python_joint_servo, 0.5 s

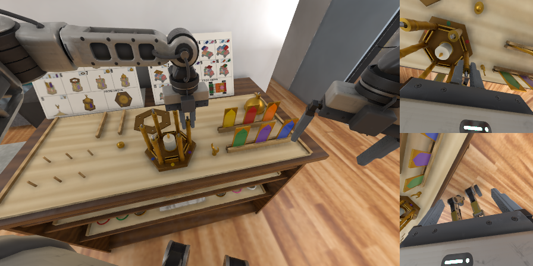R joints 113 55 -96 121 -73 94 -97, 359 -203 194, 0 0 -100, -31 -95 0, 110. L joints 101 35 -98 102 -82 86 -89, 434 121 128, 0 0 -100, 41 -91 0, 16. Torso joints 354. Base. Head 12 46. Camera 119 17 428, 68 14 -72, 21 -98 0
right.servo_j([1.966, 0.968, -1.683, 2.111, -1.271, 1.636, -1.686])
right.gripper.move(0.110)
left.servo_j([1.762, 0.610, -1.719, 1.784, -1.424, 1.501, -1.560])
left.gripper.move(0.016)
torso.move(0.354)
base.move(0.000, 0.000, 0.000)
head.move(0.209, 0.801)

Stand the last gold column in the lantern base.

left.servo_j([1.763, 0.609, -1.718, 1.783, -1.423, 1.503, -1.559])
left.gripper.move(0.031)
head.move(0.211, 0.800)
